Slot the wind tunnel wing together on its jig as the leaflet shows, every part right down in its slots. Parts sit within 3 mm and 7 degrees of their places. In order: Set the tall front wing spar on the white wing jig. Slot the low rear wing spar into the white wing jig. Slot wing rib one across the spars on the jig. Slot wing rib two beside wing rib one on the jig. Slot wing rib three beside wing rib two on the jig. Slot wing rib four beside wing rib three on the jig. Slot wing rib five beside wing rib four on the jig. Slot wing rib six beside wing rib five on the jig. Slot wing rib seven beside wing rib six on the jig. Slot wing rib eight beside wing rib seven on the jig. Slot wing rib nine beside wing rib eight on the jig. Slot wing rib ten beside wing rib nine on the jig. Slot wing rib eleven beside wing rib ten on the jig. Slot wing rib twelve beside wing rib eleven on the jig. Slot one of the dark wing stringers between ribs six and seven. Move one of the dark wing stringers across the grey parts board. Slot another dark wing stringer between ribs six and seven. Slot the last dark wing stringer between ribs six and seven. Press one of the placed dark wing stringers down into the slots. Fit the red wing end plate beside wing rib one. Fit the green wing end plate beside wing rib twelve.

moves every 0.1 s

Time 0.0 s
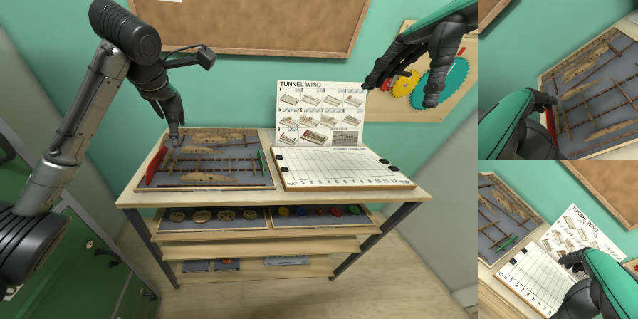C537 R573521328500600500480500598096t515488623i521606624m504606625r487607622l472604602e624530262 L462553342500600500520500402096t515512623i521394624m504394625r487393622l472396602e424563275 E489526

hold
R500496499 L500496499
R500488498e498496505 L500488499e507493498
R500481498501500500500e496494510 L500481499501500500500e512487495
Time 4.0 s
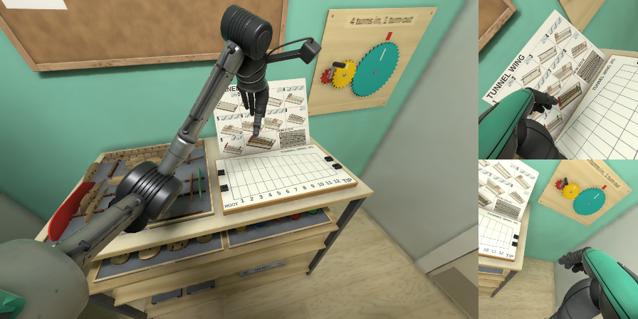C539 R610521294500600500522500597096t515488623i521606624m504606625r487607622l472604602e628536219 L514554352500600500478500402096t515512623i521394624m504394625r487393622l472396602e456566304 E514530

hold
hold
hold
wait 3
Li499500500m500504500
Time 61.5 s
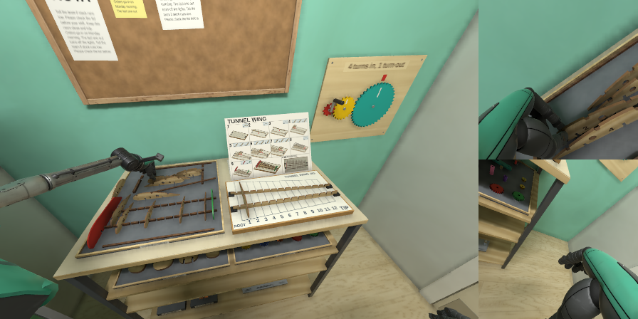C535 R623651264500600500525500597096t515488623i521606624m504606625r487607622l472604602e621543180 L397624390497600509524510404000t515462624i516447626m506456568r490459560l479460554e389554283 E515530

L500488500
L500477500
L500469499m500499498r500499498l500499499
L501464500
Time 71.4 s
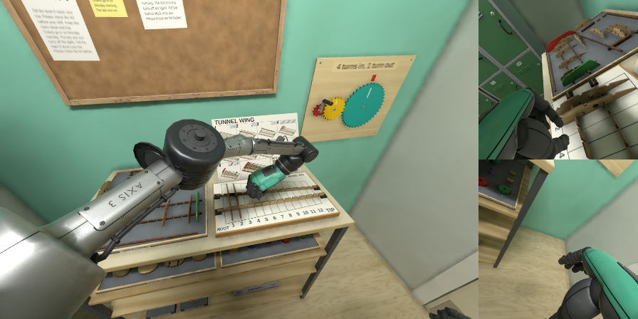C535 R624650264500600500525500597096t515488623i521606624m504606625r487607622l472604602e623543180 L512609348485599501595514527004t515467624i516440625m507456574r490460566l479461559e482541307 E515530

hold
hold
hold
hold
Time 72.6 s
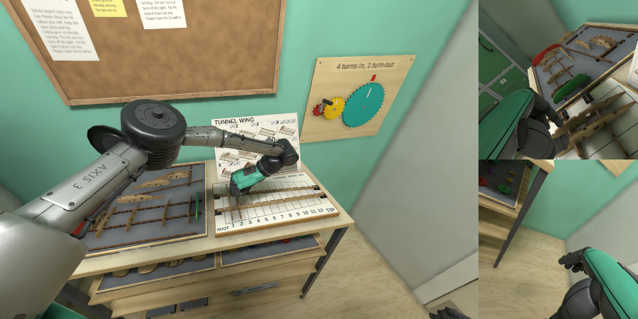C535 R623650264500600500525500597096t515488623i521606624m504606625r487607622l472604602e621543180 L495609349486599504599514506004t515467624i516440625m507456574r490460566l479461559e464534312 E515530

L446500507498519500500
L446500506498520501500
L446499506499520501500
L446499506499519500500
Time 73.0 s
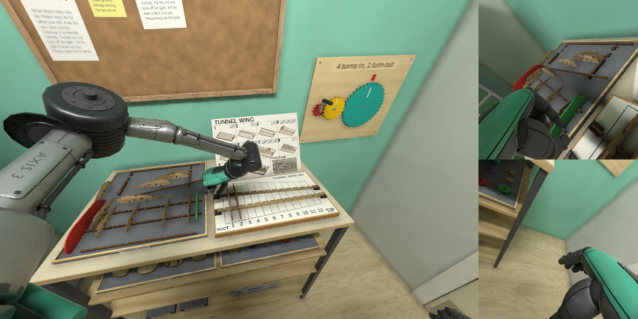C535 R623650264500600500525500597096t515488623i521606624m504606625r487607622l472604602e621543180 L473609352487599506597514478004t515467624i516440625m507456574r490460566l479461559e439527312 E515530

L445499506499519500500
L445500506499520501500e441499481
L446500506499520501500e435513475
L446500506498519500500e433524468
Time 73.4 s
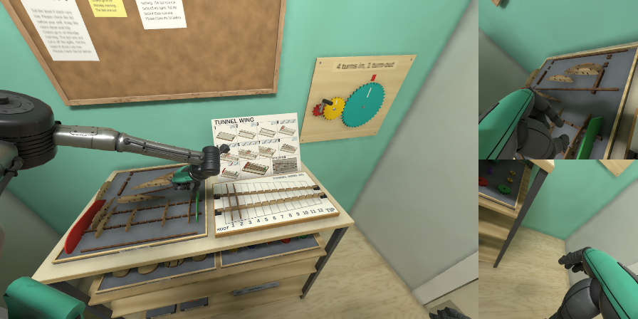C535 R623650264500600500525500597096t515488623i521606624m504606625r487607622l472604602e621543180 L454609354489599508588514454004t515467624i516440625m507456574r490460566l479461559e414527303 E515530

L446501506499519500500e435527460
L446500507499519500500e441529451
L445500506499520500500e449526447
L443499507500520500500
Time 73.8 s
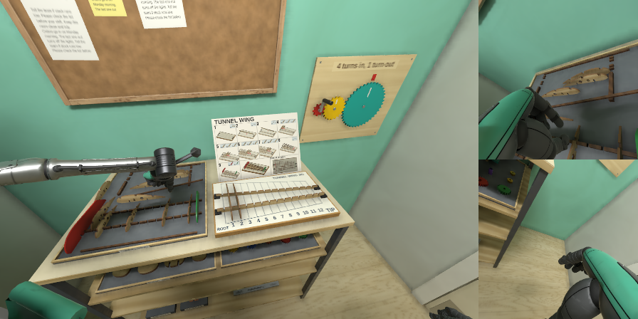C535 R623650264500600500525500597096t515488623i521606624m504606625r487607622l472604602e621543180 L429609356492599508569512429004t515467624i516440625m507456574r490460566l479461559e390538284 E515530

L444500506500520500500
L445500506500519500500
L446500507499519500500
L445500507499520500500
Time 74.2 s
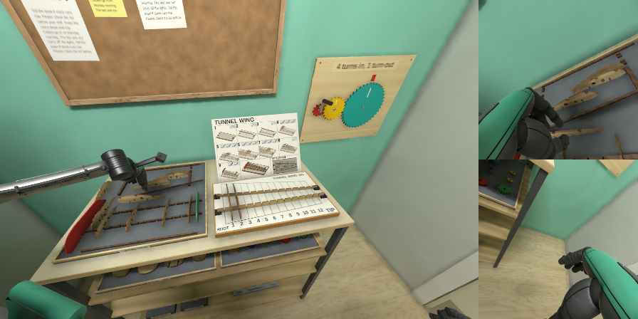C535 R623650264500600500525500597096t515488623i521606624m504606625r487607622l472604602e621543180 L406609359494599509547511412004t515467624i516440625m507456574r490460566l479461559e379545263 E515530

L446501507499520500500
L451509506500517500500
L460516506500514499500
L475522504500509499500
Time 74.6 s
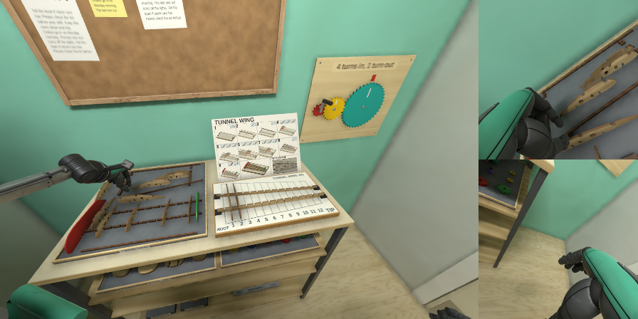C535 R623650264500600500525500597096t515488623i521606624m504606625r487607622l472604602e621543180 L387613361497600509526510404004t515467624i516440625m507456574r490460566l479461559e376548253 E515530

L490521502
L499514500e501502503
Le500502500
hold
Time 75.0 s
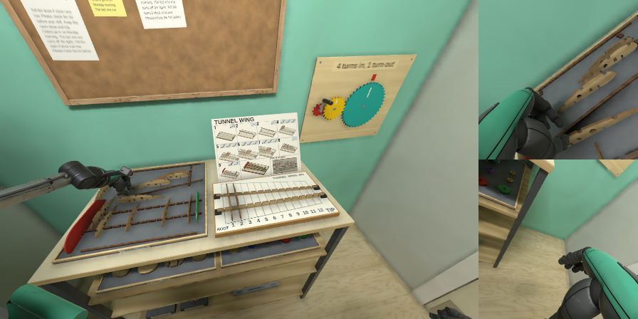C535 R623650264500600500525500597096t515488623i521606624m504606625r487607622l472604602e621543180 L386618361497600509524510403004t515467624i516440625m507456574r490460566l479461559e376548253 E515530

hold
L502505500
L503511500
L502514500
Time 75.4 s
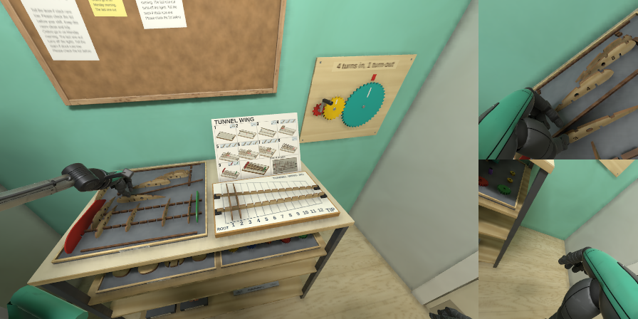C535 R623650264500600500525500597096t515488623i521606624m504606625r487607622l472604602e621543180 L387621361497600509524510403004t515467624i516440625m507456574r490460566l479461559e377548254 E515530

L501513499
L501510500
L500507500
L500504500
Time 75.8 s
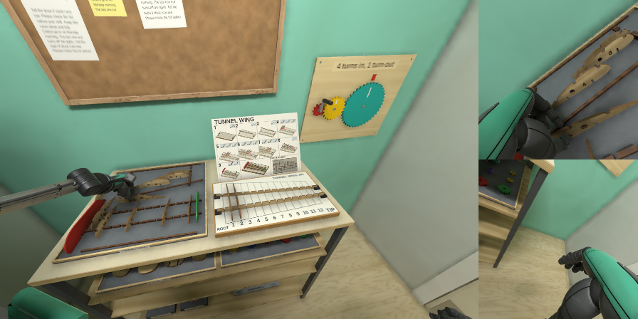C535 R623650264500600500525500597096t515488623i521606624m504606625r487607622l472604602e621543180 L387625361497600509524510403004t515467624i516440625m507456574r490460566l479461559e377548256 E515530

hold
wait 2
Lt500496500i500503500
hold
Li500504500
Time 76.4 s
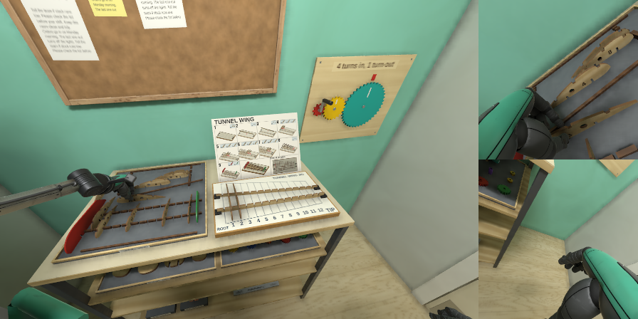C535 R623650264500600500525500597096t515488623i521606624m504606625r487607622l472604602e621543180 L387625361497600509524510403001t515464624i516441625m507456574r490460566l479461559e377548256 E515530

Lt500497500i500504500
Lt500497500i500504500
Lt500497500i500504500
Lt500497500i501505500
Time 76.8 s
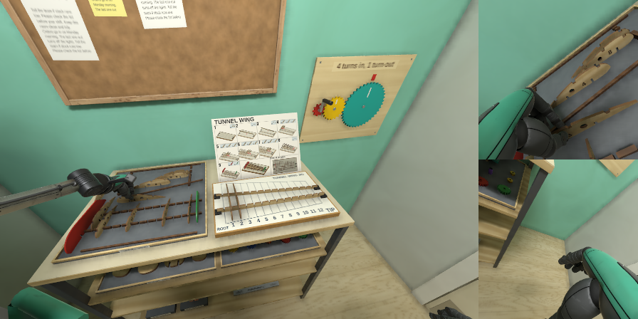C535 R623650264500600500525500597096t515488623i521606624m504606625r487607622l472604602e621543180 L387625361497600509524510403000t515462624i516445626m507456574r490460566l479461559e377548256 E515530

Lt500498499i500503499r500500499
Lt501494498i501507497m500500497r500500497l500500498
Li501506497
Lt501492498i501508498m500500497r500500497l501500497
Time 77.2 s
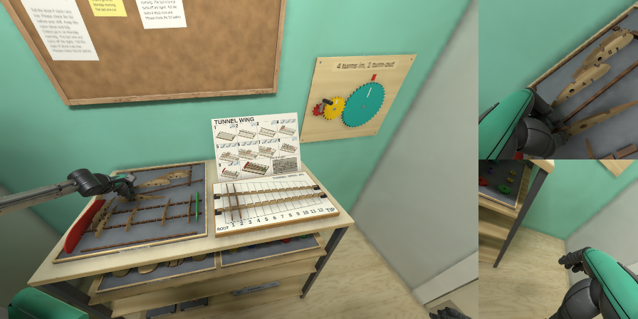C535 R623650264500600500525500597096t515488623i521606624m504606625r487607622l472604602e621543180 L387625361497600509524510403000t515461624i516446625m507456572r490460564l479461558e377548256 E515530

Lm500500497r500500497
Lm500500497r500500497l501500498
Lm500500497r500500497l500500498
hold
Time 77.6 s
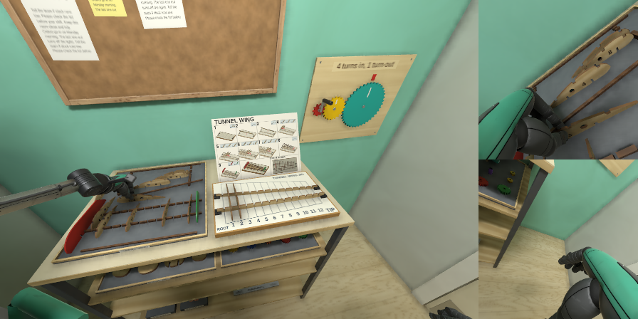C535 R623650264500600500525500597096t515488623i521606624m504606625r487607622l472604602e621543180 L387625361497600509524510403000t515461624i516447626m507456568r490460561l479461555e377548256 E515530

L500494500m500500497r500499497l500500498
L500483500
L500468500
L500455499m500500499r499499499l500499499
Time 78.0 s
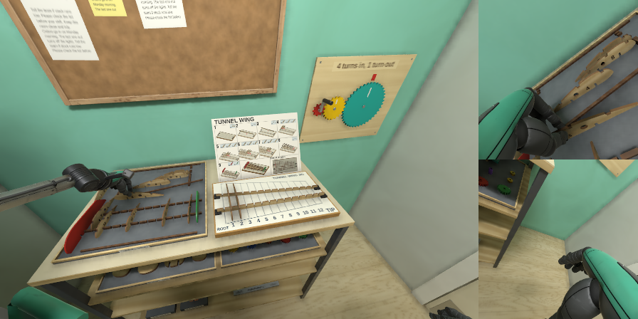C535 R623650264500600500525500597096t515488623i521606624m504606625r487607622l472604602e621543180 L387618361497600510524510404000t515461624i516447626m507456565r491459558l479461553e377548253 E515530

L507451499500498500500
L519455499499493500500
L533468498499488500500
L544484498499483501500
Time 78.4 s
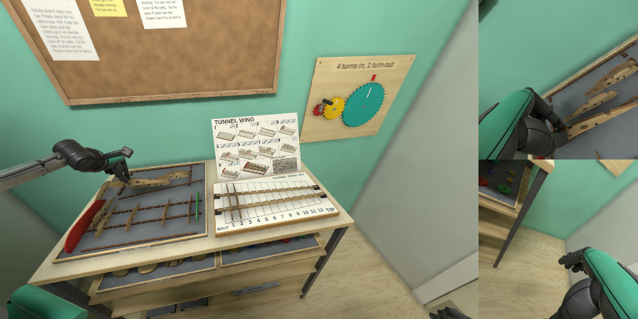C535 R623650264500600500525500597096t515488623i521606624m504606625r487607622l472604602e621543180 L392602361497600509530510405000t515461624i516447626m507456565r490458558l479460552e376547253 E515530

L550495497499480501500
L552500497498480501500
L552501497498480501500
L553501497498480501500e524485554
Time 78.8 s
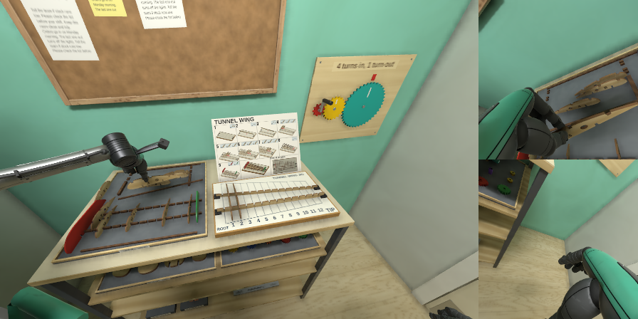C535 R623650264500600500525500597096t515488623i521606624m504606625r487607622l472604602e621543180 L414600359493600506557509419000t515461624i516447626m507456565r490458558l479459552e381543268 E515530

L553500497499479501500e531483555
L552499497499479501500
L552500497498480501500
L552500497498480501500
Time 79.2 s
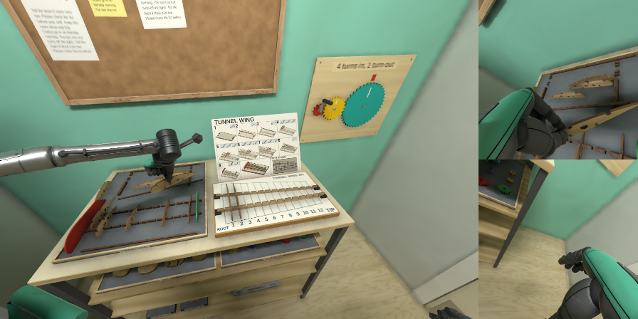C535 R623650264500600500525500597096t515488623i521606624m504606625r487607622l472604602e621543180 L435600358491600502578508438000t515461624i516447626m507456565r490458558l479459552e394537289 E515530

L552500497498480501500
L552501496498480501500e554495538
L552501496498480501500e557489532
L551499496499480501500e560483526
